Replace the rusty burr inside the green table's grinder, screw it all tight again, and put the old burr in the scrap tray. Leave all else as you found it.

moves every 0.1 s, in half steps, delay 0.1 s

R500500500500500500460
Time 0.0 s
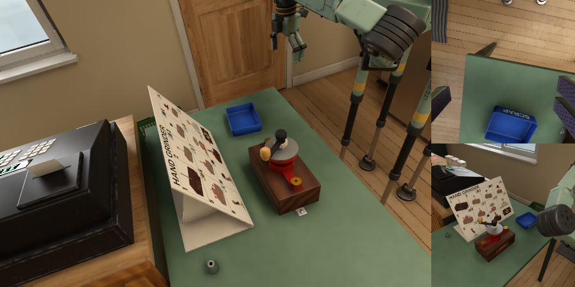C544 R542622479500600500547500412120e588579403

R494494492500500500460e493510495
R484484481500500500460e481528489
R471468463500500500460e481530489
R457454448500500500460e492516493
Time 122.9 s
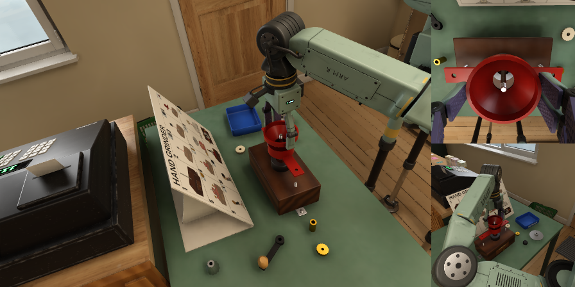C544 R522616376500600500470500595085e589582323

R513434494
R535460481
R561480466
R578506455
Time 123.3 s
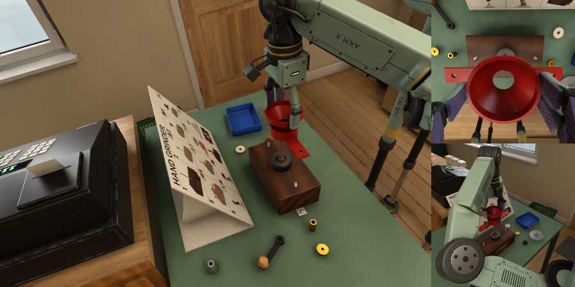C544 R525601375500600500470500595085e592577326

R585528451
R582548453e575552450
R576562456
R570576461
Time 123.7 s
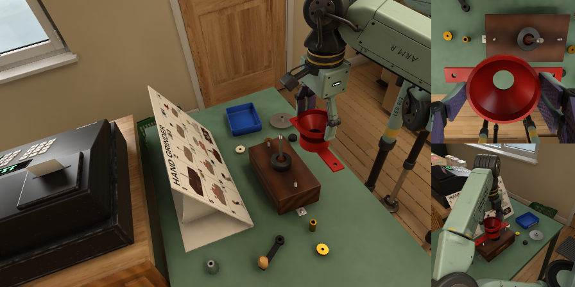C544 R542606365499600500470500595085e608583317

R561582466e582546471
R551590473e583534484
R542594477e570542484
R531600482e555550484
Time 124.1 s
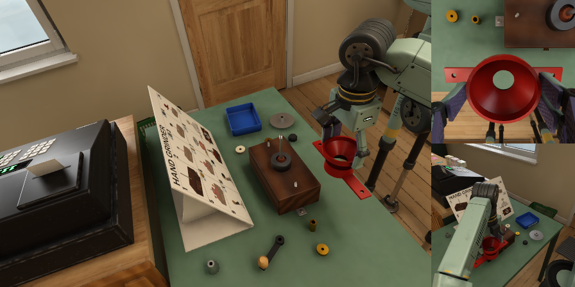C544 R555623358500600500470500595085e625594310

R522600487e554528496
R516594492e545516500
R509574496
R504552498
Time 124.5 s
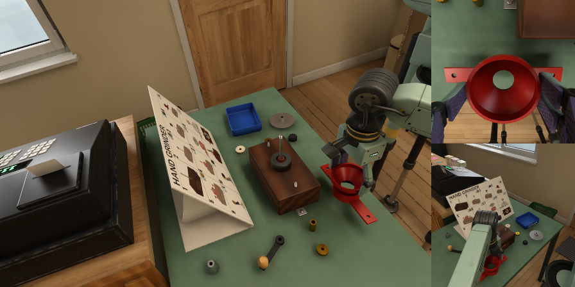C544 R560644355500600500470500595085e635601308

R502532499
R502512499
R500504500
hold
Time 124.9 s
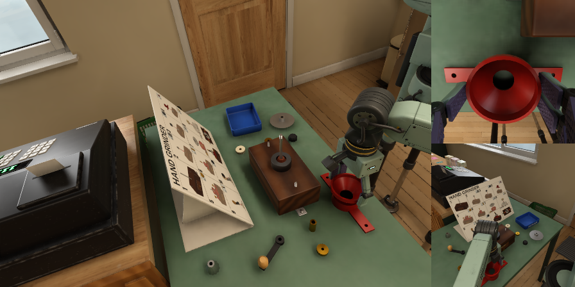C544 R561653354500600500470500595085e637604307

hold
R500500500500500500514
R500500500500500500511
hold
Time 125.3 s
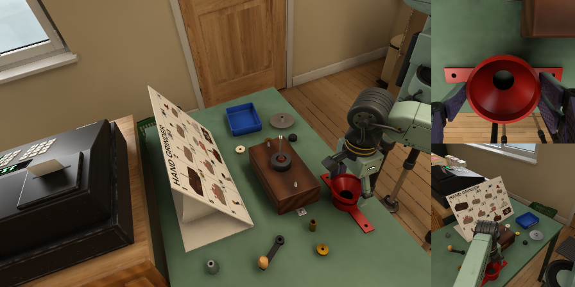C544 R560653354500600500470500595088e637604307

hold
R500490500
R500472500500504500500
R487450506500520500500
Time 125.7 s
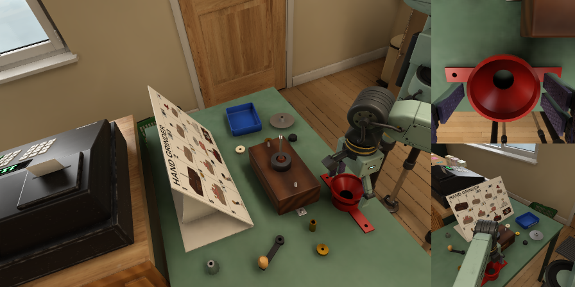C544 R560651354500600500470500596096e637604307

R469428518500546500500
R448424530500570500500
R432434538500586500500
R422452545500596500500e388474513
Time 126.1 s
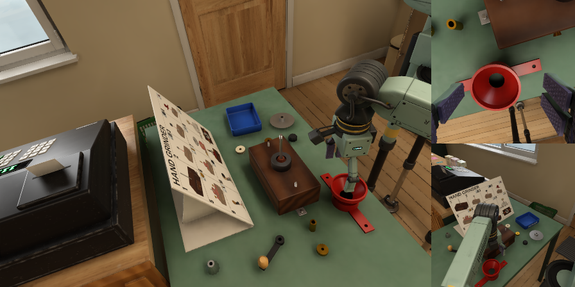C544 R553637359500600500508500600096e627601307

R418472547500598500500e391480518
R415492549498598501500e384500519
R411512550498596501500e394500525
R416530548500586500500e408506525
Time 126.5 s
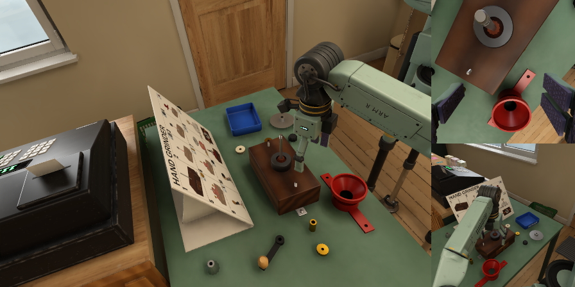C544 R536632368501600500570500571096e602598310

R427542542501572502500e419522522
R448544530501550502500
R469538515499528503500
R487522506499512503500
